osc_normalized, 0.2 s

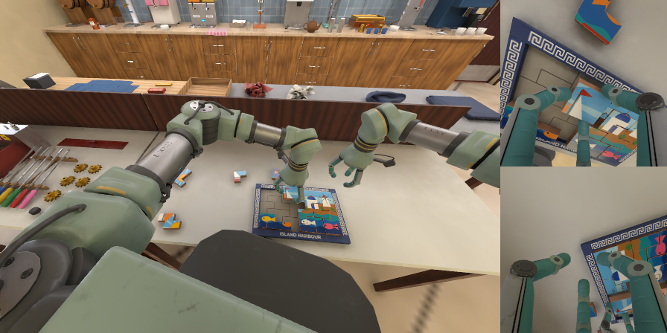R 572 -176 100, -1 0 -100, -81 59 1, 43, tips 0 -29 146, 26 15 147, -25 15 147. L 483 -1 47, 0 0 -100, 96 -28 0, 53, tips 0 36 146, 23 -14 145, -34 -20 146. Base. Head 19 48. Camera 102 24 587, 63 22 -75, 32 -95 0

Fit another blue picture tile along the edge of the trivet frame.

[0.001, 0.000, -0.003, 0.000, 0.000, 0.000, 0.39, 0.000, 0.000, 0.000, 0.000, 0.000, 0.000, 0.000, 0.000, 0.000, -0.001, 0.002, -0.002, 0.000, 0.000, 0.000, 0.46, 0.000, 0.000, 0.000, 0.004, -0.002, 0.006, 0.000, 0.000, 0.000, 0.000, 0.000, 0.000, 0.000, 0.000]
